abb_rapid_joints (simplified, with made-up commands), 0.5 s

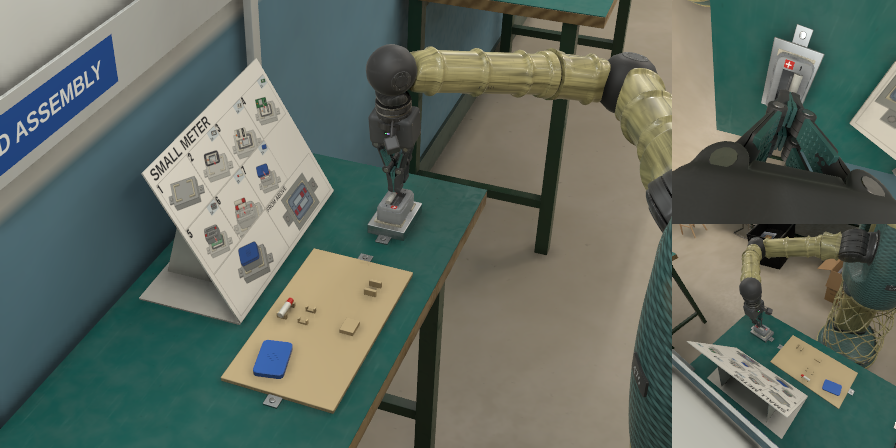R joints 141 102 49 120 84 109 -46, 469 -624 888, -8 -8 -99, 91 -42 -4, 0. Torso joints 544. Camera 613 988 1936, -1 -81 -58, -100 3 -1
MoveAbsJ [140.9,102.2,49.4,119.6,83.7,108.8,-45.7], v10, fine, tool0;
g_MoveTo 0.0;
Set_torso [544.5];

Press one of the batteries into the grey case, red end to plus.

MoveAbsJ [139.3,100.6,47.6,119.5,82.0,109.1,-44.3], v30, fine, tool0;
